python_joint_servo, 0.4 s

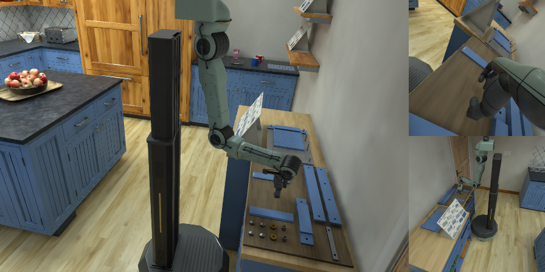R joints 30 7 88 33 -108 -108, 447 -98 48, 0 -4 -100, 9 99 -4, 30, tips 22 22 130, 22 90 132, 8 53 90, -13 48 79. Torso joints 835. Base. Camera 179 -1194 912, -8 87 -48, 99 12 6
arm.servo_j([0.515, 0.124, 1.535, 0.575, -1.877, -1.878])
arm.gripper.move(0.030)
arm.move_thumb(0.022, 0.022, 0.130)
arm.move_index(0.022, 0.090, 0.132)
arm.move_middle(0.008, 0.053, 0.090)
arm.move_ring(-0.013, 0.048, 0.079)
torso.move(0.835)
base.move(0.000, 0.000, 0.000)

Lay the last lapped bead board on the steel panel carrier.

arm.servo_j([0.705, 0.204, 1.426, 0.500, -1.944, -2.079])
